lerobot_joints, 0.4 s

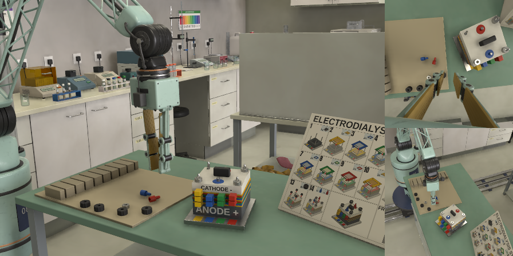R joints 22 28 102 0 49 -73, 717 -277 1006, 2 0 -100, 77 -63 2, 33. Torso joints 36. Base. Camera 1005 -1465 1397, -15 96 -23, 99 15 -3
{"j1.pos": 22.0, "j2.pos": 28.3, "j3.pos": 102.1, "j4.pos": 0.2, "j5.pos": 48.6, "j6.pos": -72.8, "grip.pos": 19, "t1.pos": 36.0, "forward.pos": 0.0, "left.pos": 0.0, "turn_left.pos": 0.0}

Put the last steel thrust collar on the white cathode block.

{"j1.pos": 23.7, "j2.pos": 25.8, "j3.pos": 114.5, "j4.pos": 0.0, "j5.pos": 39.7, "j6.pos": -79.8, "grip.pos": 19, "t1.pos": 36.0, "forward.pos": 0.0, "left.pos": 0.1, "turn_left.pos": 0.0}
